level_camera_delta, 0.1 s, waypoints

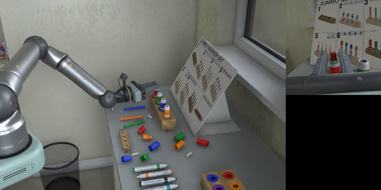R 37 658 1378, 89 -6 44, 44 0 -90, 24. Base. Camera 763, -1 46 89, 100 2 0

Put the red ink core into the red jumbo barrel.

R500500500501500500502 B500500500
